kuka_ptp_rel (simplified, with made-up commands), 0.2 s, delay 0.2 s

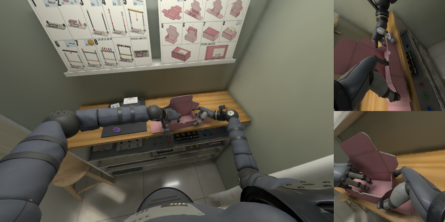R joints 12 21 10 81 80 -73 -4, 542 -239 850, -8 85 -53, 99 11 1, 90, tips 20 -5 124, 24 104 125, 6 96 126, -10 43 56, -22 42 51. L joints 74 15 -100 91 50 -41 17, 516 -98 853, 22 4 -98, -32 95 -3, 93, tips 15 9 123, 26 -92 128, 6 -106 125, -10 -40 66, -22 -39 60. Torso joints 712. Base. Head -9 49. Camera 128 -12 1421, 65 -10 -75, -15 -99 0

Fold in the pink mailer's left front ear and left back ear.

R: PTP_REL {A1 0.00, A2 -0.06, A3 -0.03, A4 -0.09, A5 -0.03, A6 0.06, A7 -0.09}
R: GRIP(75.2)
R: SET_thumb({thumb_x -1.3, thumb_y -0.3, thumb_z 0.5})
L: PTP_REL {A1 -1.46, A2 0.10, A3 2.82, A4 3.79, A5 -6.38, A6 -6.61, A7 9.79}
L: GRIP(96.0)
L: SET_index({index_x -0.3, index_y -1.3, index_z -0.7})
